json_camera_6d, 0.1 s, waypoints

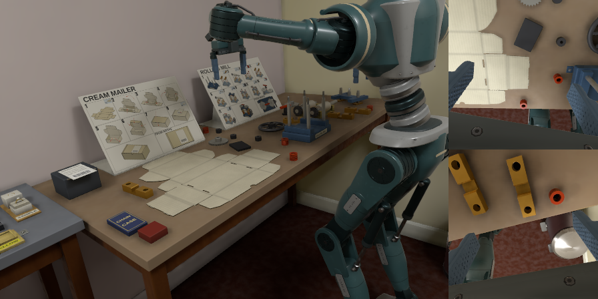R 631 -324 1602, 8 95 31, 72 -27 64, 110. L 22 -277 1278, 10 93 34, 81 -28 51, 110. Base. Camera 471, -10 -93 -34
{"right": {"position": [0.631, -0.324, 1.602], "rotation": [-0.690, -0.178, 0.701, 0.720, -0.270, 0.640], "gripper": 0.110}, "left": {"position": [0.022, -0.277, 1.278], "rotation": [-0.572, -0.226, 0.789, 0.814, -0.276, 0.511], "gripper": 0.110}, "base": [0.000, 0.000, 0.000]}

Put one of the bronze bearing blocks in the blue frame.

{"right": {"position": [0.626, -0.316, 1.606], "rotation": [-0.705, -0.168, 0.689, 0.703, -0.295, 0.647], "gripper": 0.110}, "left": {"position": [0.022, -0.277, 1.277], "rotation": [-0.573, -0.225, 0.788, 0.813, -0.276, 0.512], "gripper": 0.110}, "base": [0.000, 0.000, 0.000]}
